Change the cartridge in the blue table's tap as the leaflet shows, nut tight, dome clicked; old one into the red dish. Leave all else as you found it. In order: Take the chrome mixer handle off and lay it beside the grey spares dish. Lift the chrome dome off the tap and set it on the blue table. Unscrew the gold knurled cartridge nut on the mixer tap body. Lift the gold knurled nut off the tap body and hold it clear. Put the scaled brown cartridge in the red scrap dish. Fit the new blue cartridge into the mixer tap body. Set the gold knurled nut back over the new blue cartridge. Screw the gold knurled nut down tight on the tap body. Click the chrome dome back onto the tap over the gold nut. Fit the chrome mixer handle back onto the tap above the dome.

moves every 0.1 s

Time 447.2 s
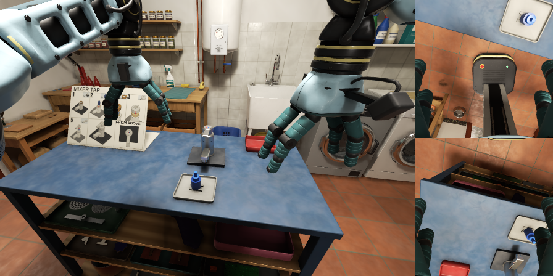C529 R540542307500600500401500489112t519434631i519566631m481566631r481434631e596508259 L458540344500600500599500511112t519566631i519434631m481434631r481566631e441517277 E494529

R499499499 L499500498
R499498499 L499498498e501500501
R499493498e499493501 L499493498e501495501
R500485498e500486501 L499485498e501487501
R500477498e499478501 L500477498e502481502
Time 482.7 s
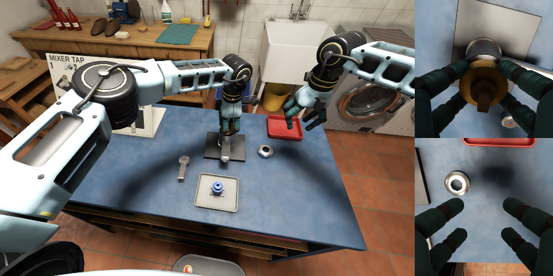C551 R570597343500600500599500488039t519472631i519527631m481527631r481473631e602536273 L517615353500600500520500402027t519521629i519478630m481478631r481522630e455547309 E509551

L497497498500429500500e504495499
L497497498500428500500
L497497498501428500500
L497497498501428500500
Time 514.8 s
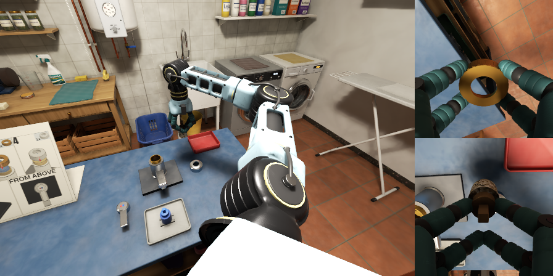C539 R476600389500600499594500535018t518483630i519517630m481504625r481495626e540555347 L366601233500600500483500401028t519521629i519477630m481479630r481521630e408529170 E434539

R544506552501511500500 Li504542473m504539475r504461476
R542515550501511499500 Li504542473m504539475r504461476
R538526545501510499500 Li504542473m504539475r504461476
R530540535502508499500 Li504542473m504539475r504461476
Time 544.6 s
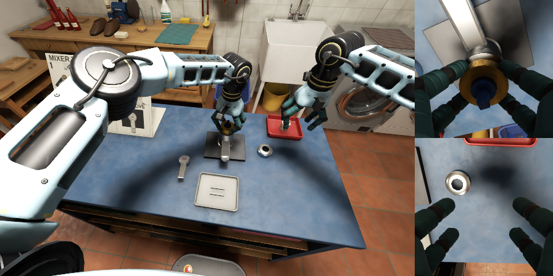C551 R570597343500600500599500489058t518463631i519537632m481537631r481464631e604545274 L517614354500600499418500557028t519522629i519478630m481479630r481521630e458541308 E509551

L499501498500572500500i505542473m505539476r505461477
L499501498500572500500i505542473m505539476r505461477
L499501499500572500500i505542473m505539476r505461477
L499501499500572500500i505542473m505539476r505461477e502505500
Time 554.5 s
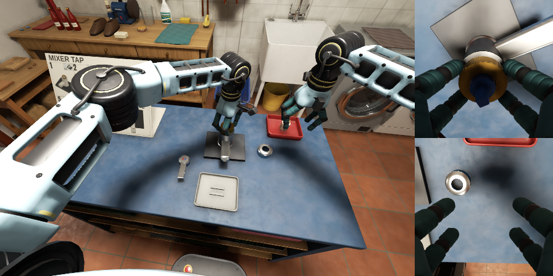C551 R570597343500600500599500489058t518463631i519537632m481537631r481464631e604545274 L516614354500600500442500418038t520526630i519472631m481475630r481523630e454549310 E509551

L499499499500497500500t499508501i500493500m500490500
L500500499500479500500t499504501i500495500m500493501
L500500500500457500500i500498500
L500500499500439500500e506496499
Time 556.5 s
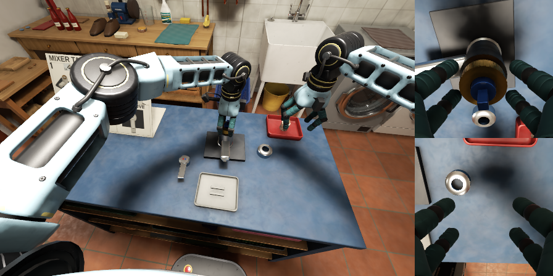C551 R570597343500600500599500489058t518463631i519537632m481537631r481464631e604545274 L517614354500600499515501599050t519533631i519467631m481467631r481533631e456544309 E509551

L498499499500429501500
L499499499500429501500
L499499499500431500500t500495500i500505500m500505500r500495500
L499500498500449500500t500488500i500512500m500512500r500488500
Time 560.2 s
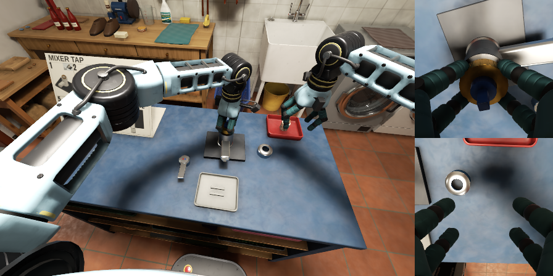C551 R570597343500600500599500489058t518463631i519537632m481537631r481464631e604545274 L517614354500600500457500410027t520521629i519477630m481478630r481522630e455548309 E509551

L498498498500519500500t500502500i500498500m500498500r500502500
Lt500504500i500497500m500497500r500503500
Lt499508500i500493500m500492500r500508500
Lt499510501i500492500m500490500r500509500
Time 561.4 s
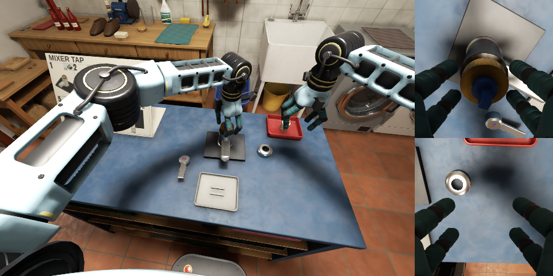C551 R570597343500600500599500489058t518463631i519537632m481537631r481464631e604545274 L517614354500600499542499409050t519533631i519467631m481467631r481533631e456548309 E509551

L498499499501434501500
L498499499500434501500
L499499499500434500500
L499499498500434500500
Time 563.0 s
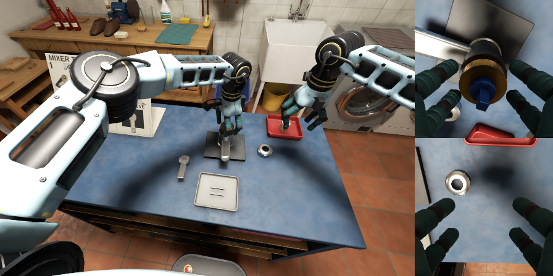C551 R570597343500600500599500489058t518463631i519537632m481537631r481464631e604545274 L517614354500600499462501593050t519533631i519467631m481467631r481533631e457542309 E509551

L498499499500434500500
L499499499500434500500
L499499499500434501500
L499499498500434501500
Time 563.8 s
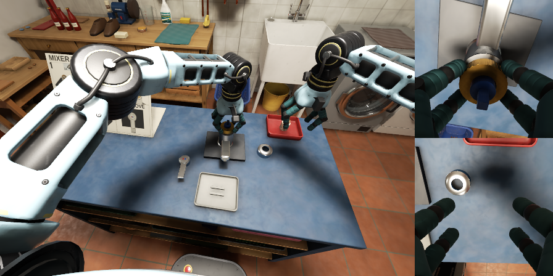C551 R570597343500600500599500489058t518463631i519537632m481537631r481464631e604545274 L517614354500600499401500490033t519524632i519475632m481475632r481524632e459540308 E509551

Lt500483493i500527489m500527489r500475489
Lt500472486i500542476m500542476r500461477
Lt500476489i500537481m500537481r500466482
Lt499481492i500532484m500532485r500471486
hold
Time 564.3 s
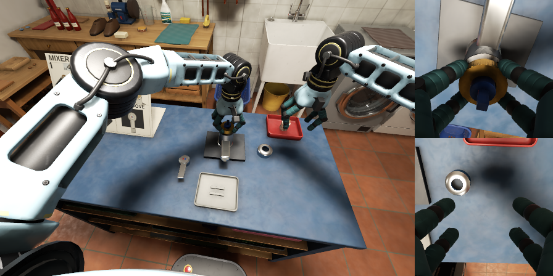C551 R570597343500600500599500489058t518463631i519537632m481537631r481464631e604545274 L517614354500600499401500489027t520521630i519477631m481477631r481521630e459539308 E509551

hold
hold
L498498499500523500500
L498498499500546500500
L499498499500564500500
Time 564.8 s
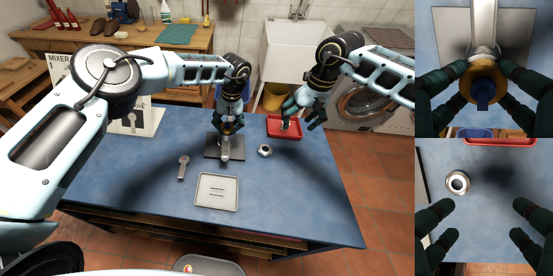C551 R570597343500600500599500489058t518463631i519537632m481537631r481464631e604545274 L517614354500600499402500520027t520521630i519477631m481477631r481521630e458540308 E509551

L499498499500569499500t499479491i500537481m500536481r500466482
L499498499500571499500t499476489i500540477m500540477r500463478
L499498499500571499500t499473487i500543473m500543474r500459475
L499498499500571500500m500543473
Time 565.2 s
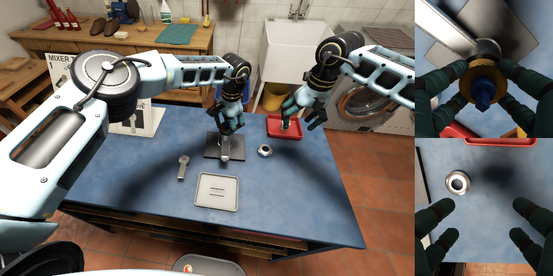C551 R570597343500600500599500489058t518463631i519537632m481537631r481464631e604545274 L517615354500600499439501579027t520520629i519477631m481478630r481521630e457542308 E509551

L499498498500571500500
L499498498500571500500t498474487
L499498498500571499500
L499498498500571499500
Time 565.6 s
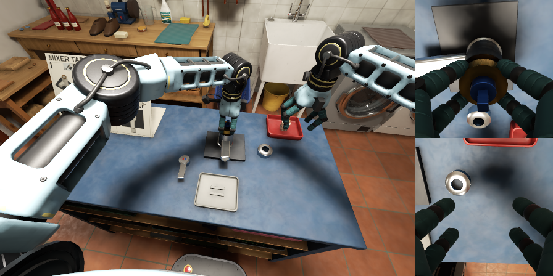C551 R570597343500600500599500489058t518463631i519537632m481537631r481464631e604545274 L517615354500600499528501596026t520520629i519477630m481478630r481521630e457544309 E509551

L499498498500571499500
L499498498500571499500
L499498498500571499500
L498498498500571499500
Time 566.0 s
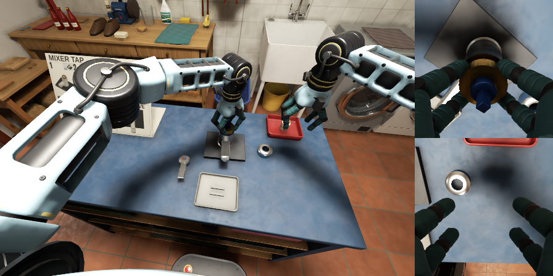C551 R570597343500600500599500489058t518463631i519537632m481537631r481464631e604545274 L517615354500600499590501545026t520520629i519478630m481478630r481521630e456546309 E509551

L498498498500571499500e502501500
L498498498500571499500i501543473m501542473r501459474
L498498498500571499500
L498498498500571499500
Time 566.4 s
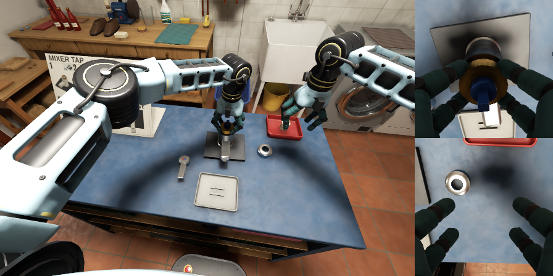C551 R570597343500600500599500489058t518463631i519537632m481537631r481464631e604545274 L517615354500600499593500464026t520520629i519478630m481478630r481521630e456546309 E509551

L498498498500571499500
L498498498500571499500t498474488i501543473m501542473r501459474
L498498498500568499500i501543473m501542473r501459474
L498498498500556500500i501543473m501542473r501459474
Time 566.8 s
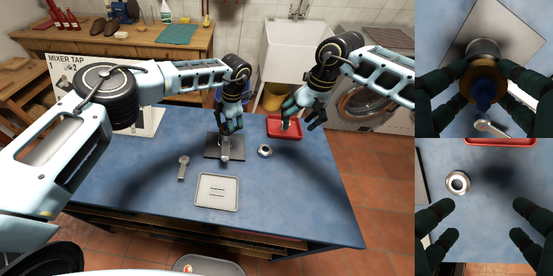C551 R570597343500600500599500489058t518463631i519537632m481537631r481464631e604545274 L517615354500600499538500408026t520520629i519478630m481478630r481521630e455548309 E509551

L498498498500541500500i501543473m501542473r501459474
L498498498500530500500t498479491i502537480m502536480r502465481
L498498498500525500500t498480492i502536481m502535481r502466482
L498498498500524500500t498477490i502540477m502539477r502463478
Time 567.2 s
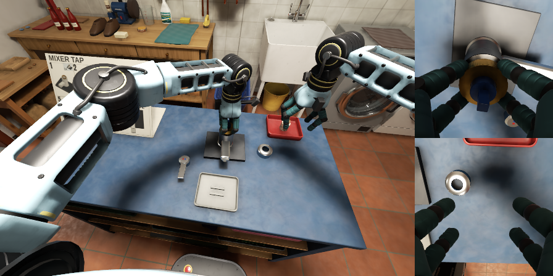C551 R570597343500600500599500489058t518463631i519537632m481537631r481464631e604545274 L517615354499600500503500400027t520520629i519477630m481478630r481521630e455548309 E509551

L498498499500524500500t498474488i502543473m502542473r502459474
L498498498499524499500i502543473m502542473r502459474
L498498498499524499500i502543472m502542473r502459474
L498498498500520500500i502543473m502542474r502459474
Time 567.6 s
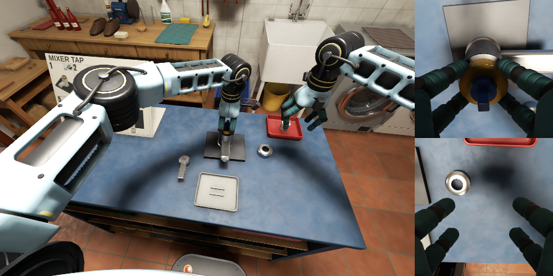C551 R570597343500600500599500489058t518463631i519537632m481537631r481464631e604545274 L517615354500600499478499403025t521519629i519478630m481478630r481521630e455549309 E509551

L498498498500516500500i502543473m502542474r502459474
L498498498500513500500i502543472m502542473r502458473
L498498498500511500500t496476488i502543472m502542473r502458473
L498499498500497500500i502543472m502542473r502458473
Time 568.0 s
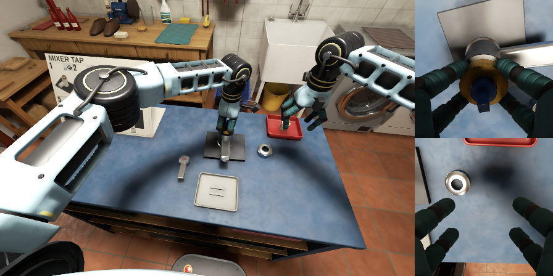C551 R570597343500600500599500489058t518463631i519537632m481537631r481464631e604545274 L517615354499600500467499406025t521519629i519478630m481478630r481522630e455549309 E509551

Li502543472m502542473r502458473
Li502543472m502542473r502458473
Li502542473m502542473r502458473
Li503542473m503542473r503458473
Lt499487495i502524490m502524490r502476490
Lt500501500i500501500m500501500r500501500
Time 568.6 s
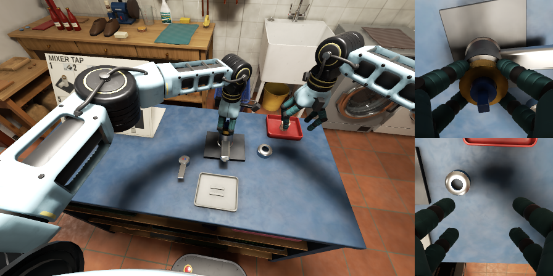C551 R570597343500600500599500489058t518463631i519537632m481537631r481464631e604545274 L517615354499600499473499404026t521520629i519478630m481477630r481522630e455549309 E509551

Lt500502500i500498500m500498500r500502500
Lt499504500i500497500m500496500r500504500
Lt499508501i500494500m500494500r500507500
L498499499t499509501i500493500m500493500r500508500
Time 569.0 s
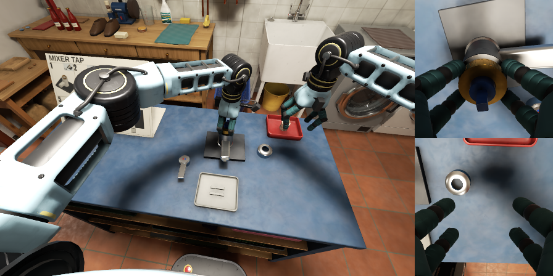C551 R570597343500600500599500489058t518463631i519537632m481537631r481464631e604545274 L517615354499600499472499404038t520526630i519472631m481472631r481528631e455549310 E509551

Lt498507501i500493500r500505500
Li500497500m500498500
hold
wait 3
L499495499
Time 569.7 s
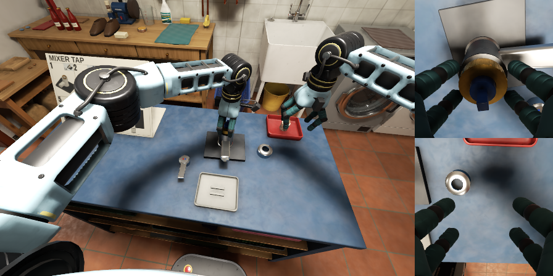C551 R570597343500600500599500489058t518463631i519537632m481537631r481464631e604545274 L517615354499600499472499404047t518531631i519468630m481469631r481531631e455549309 E509551

L499487499
L499474499
L498460498
L491455494500491500500t500498500i500504500m500504500r500496500
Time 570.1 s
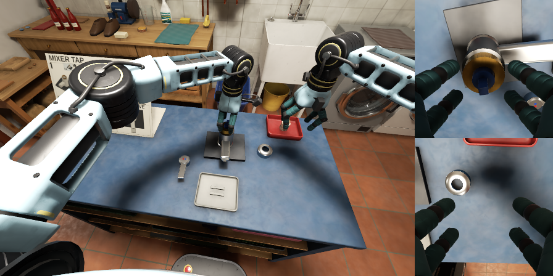C551 R570597343500600500599500489058t518463631i519537632m481537631r481464631e604545274 L517608354499600500472499404047t518531631i519468630m481469631r481531631e455546309 E509551

L479459488500476500500t500490498i500516497m500516497r500484497
L467472482500460500500t500496499i500507499m500507499r500494499
L457486478500448500500t500487497i500518495m500518495r500482495
R495501499 L452497475500441500500t500504502i500494502m500493502r500507502
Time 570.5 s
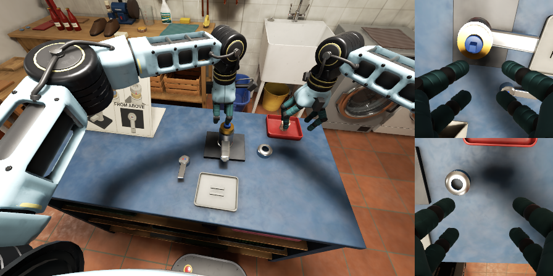C551 R570597343500600500599500489058t518463631i519537632m481537631r481464631e604545274 L508597350500600501509501400028t518524629i519479629m481480629r481520629e442538310 E509551

R491504500 L449504474499438501500t500505502e446489493
R483511500 L449508473499438501500i500489503
R473520501 L450512473499438501500
R468531502 L452521474499440500500
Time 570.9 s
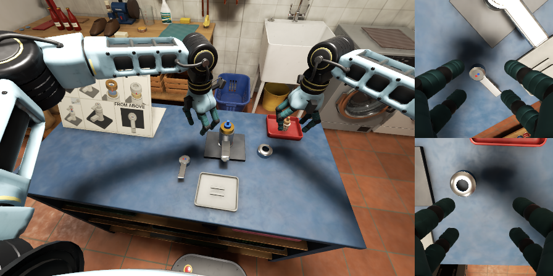C551 R567600344500600500599500489058t518463631i519537632m481537631r481464631e602547276 L494598343500600501565501424039t518528631i519473631m481473631r481527631e424535307 E509551

R467540502 L455533476499443500500
R474547502 L463546480499453500500
R483550500 L474555485499468501500
R491545500 L486553490499482501500e495518501
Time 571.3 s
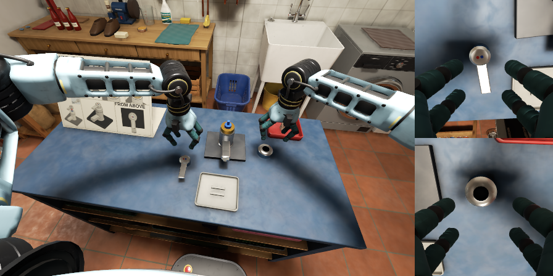C551 R556615345500600500599500489058t518463631i519537632m481537631r481463631e597553280 L479612335500600500598500481041t518528631i519472631m481471631r481528631e412539303 E509551

R497535499 L494543494e501515503
R500522499 L499528497500497500500e503510503
R500511498 L500514498e503504502
Le502501501
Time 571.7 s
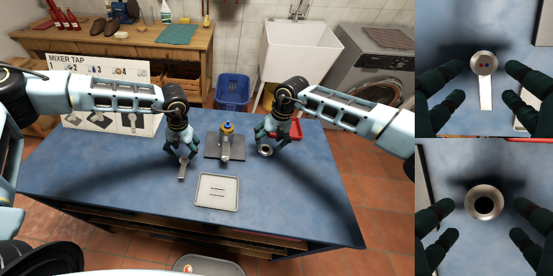C551 R555625345500600500599500489058t518463631i519537632m481537631r481463631e596557281 L477624334499600499599501488041t518528631i519472631m481471631r481528631e412543304 E509551

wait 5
L500500499
L501500499
hold
hold
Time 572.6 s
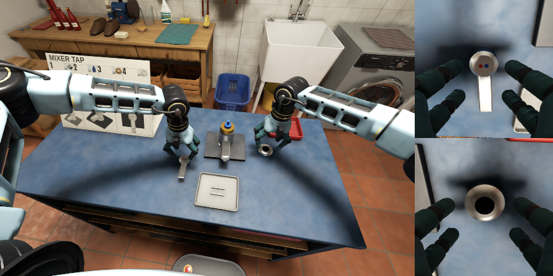C551 R555625345500600500599500489058t518463631i519537632m481537631r481463631e596557281 L478625334499600499599501488041t518528631i519472631m481471631r481528631e413543304 E509551

hold
hold
R500506498 L499506499
R500513498 L499514499500499500500
R501524498 L499524499500497500500
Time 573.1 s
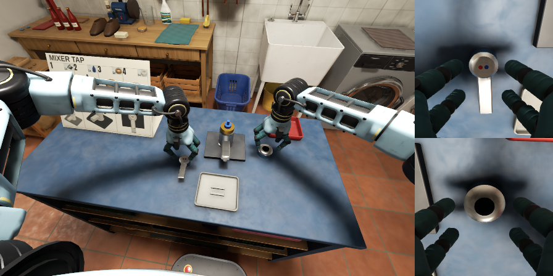C551 R555627345500600500599500489058t518463631i519537632m481537631r481463631e596558281 L478626334499600499599501488041t518528631i519472631m481471631r481528631e413544305 E509551

R501530499 L499530499
R501530499 L498529499501497500500
R500525499t500506500i500494500m500494500r500506500 L499524499501498500500t500494500i500506500m500506500r500494500
R500515498t500512500i500488500m500488500r500512500 L499515499501498500500t500488500i500512500m500512500r500488500
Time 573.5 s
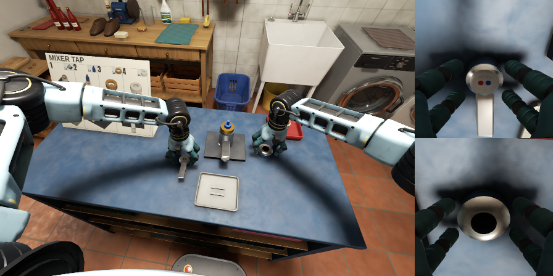C551 R556636345500600500599500489056t518464631i519536632m481536631r481464631e594562281 L477636334499600499600501491039t518527631i519472631m481472631r481528631e414548305 E509551

R500508498t500512500m500488500r500512500 L499509499t500488500i500512500m500513500r500488500
Rt500504499i500494499m500494499r500506499 Lt500496499i500506499m500506499r500494499
Rt500515495i500477492m500477493r500523493 Lt500487494i500521491m500522490r500478490
Rt500527489i500460481m500460482r500539482 L500501499t500476487i500535479m500537478r500463478
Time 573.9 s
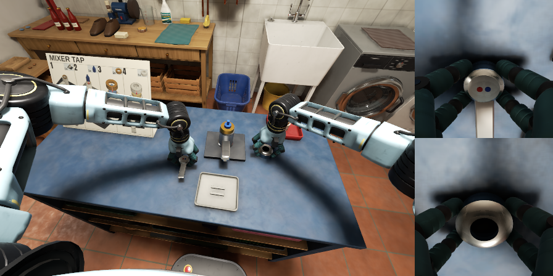C551 R556638345500600500599500489040t519472631i519528631m481528631r481472631e594563281 L477638334499600500600501492021t519519631i519481631m481481631r481520631e415549306 E509551

Rt500532485i500454474m500454474r500545474 Lt500472484i500541472m500542471r500458471
Rt500530486i500455475m500455475
Rt499529487r500544475
R500500499
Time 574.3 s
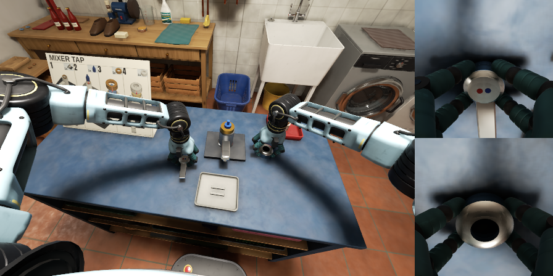C551 R556638345500600500599500489037t519475630i519527631m481527631r481474630e594563281 L477638334499600500600501492015t520515628i519484629m481483630r481518630e415549306 E509551

Lt498477488
R500496499
R500489499
R500474499
R500456499
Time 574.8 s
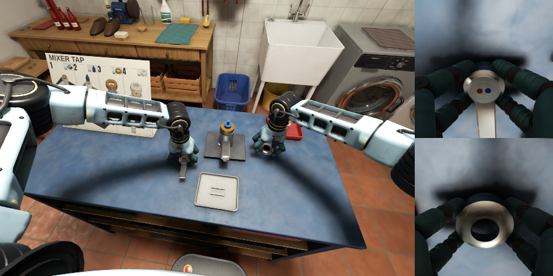C551 R555635345500600500599500489037t519475630i519527631m481527631r481474630e594562281 L477638334499600500600501492015t520515628i519484629m481483630r481518630e415549306 E509551

R500442499
R499435499
R495433500
R488435502
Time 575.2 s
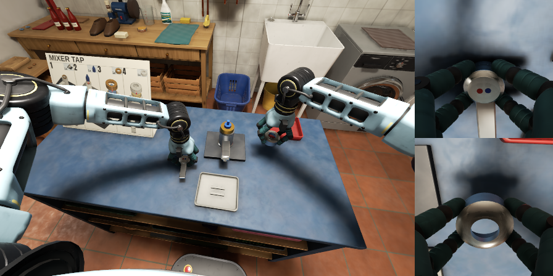C551 R555615345500600501599500489037t519475630i519527631m481527631r481474630e597553280 L477638334499600500600501492015t520515628i519484629m481483630r481518630e415549306 E509551

R475441505 L499495499
R461451508e468477518 L499488499
R448465511 L499474499
R441478513 L499456499
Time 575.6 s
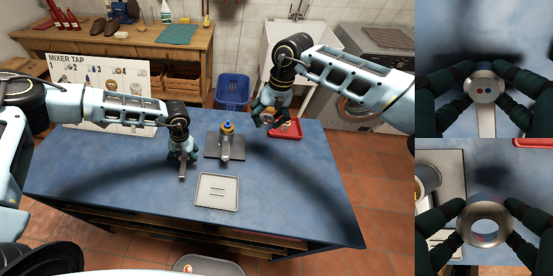C551 R544598348500600500599500489037t519475630i519527631m481527631r481474630e589545285 L477635334499600500600501492015t520515628i519484629m481483630r481518630e414548305 E509551

R437489514 L498441499
R435496514 L495434498
R443507512 L493433497499501500500e487474489
R458522508 L489434497e488474488
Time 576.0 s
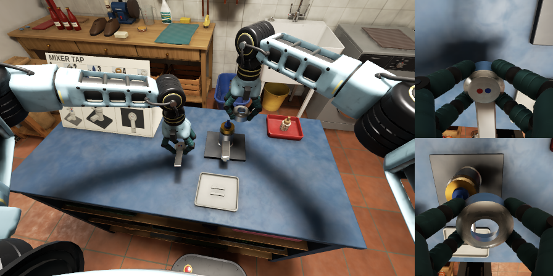C551 R524596353500600499599500489037t519475630i519527631m481527631r481474630e569544291 L476615334500600500600500492015t520515628i519484629m481483630r481518630e409540302 E509551

R476531504 L489442497
R490531502 L492455498500501501500
R498523500 L495471498
R501513499t499528488i501455474m501455474 L498484499
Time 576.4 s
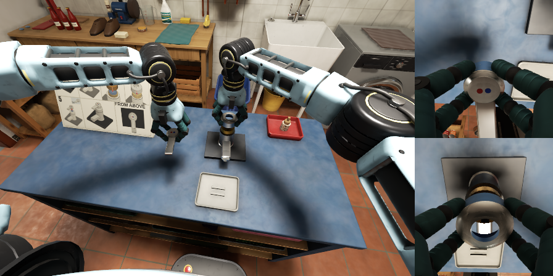C551 R517606354500600500599500489037t519475630i519527631m481527631r481474630e563549292 L473599333499600500600501491015t520515628i519484629m481483630r481518630e406534298 E509551

hold
hold
hold
hold
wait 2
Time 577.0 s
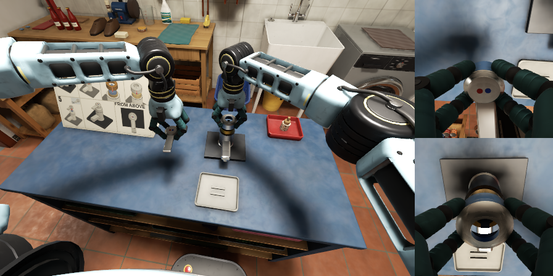C551 R517607354500600500599500489037t519475630i519527631m481527631r481474630e563550292 L472597333499600500600501491015t520515628i519484629m481483630r481518630e405533298 E509551

R502499498 L502499498
hold
R502499498
R502499498
hold
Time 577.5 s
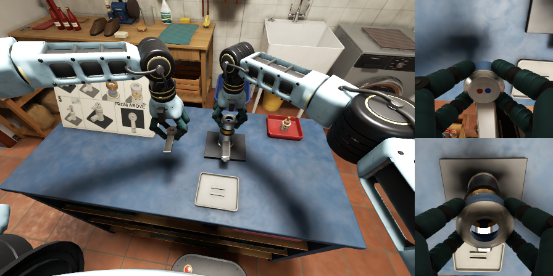C551 R517607354500600500599500489037t519475630i519527631m481527631r481474630e563550292 L472597333499600500600501491015t520515628i519484629m481483630r481518630e405533298 E509551

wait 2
R500500498
R500502498t499528489i501455475m501455474r501543476
R500505498i501455475m501455474r501543476
R500506499i501455474m501455473r501543475
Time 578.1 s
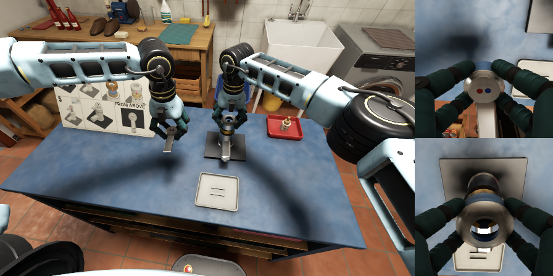C551 R517608354500600500599500489037t519475630i519527631m481527631r481474630e563550292 L472597333499600500600501491015t520515628i519484629m481483630r481518630e405533298 E509551

R501507499i501455474m501455473r501543475
R501507498i501455474m501455473r501543475
R501507498i501455474m501455474r501543475
R501507498i501455474m501455474r501543475
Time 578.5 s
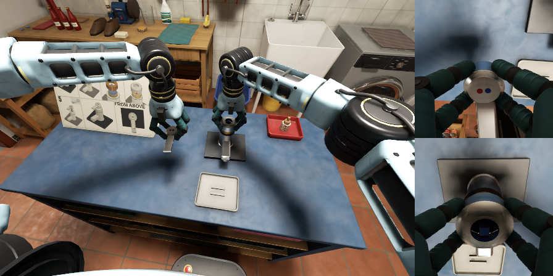C551 R517610354500600500599500489037t519475630i519527631m481527630r481474630e563551292 L472597333499600500600501491015t520515628i519484629m481483630r481518630e406533298 E509551

R501506498i501455474m501455474r501543475
R501506498i501455475m501455474r501543476
R501506498i501455475m501455474r501543476
R501507498i501455475m501455474r501543476
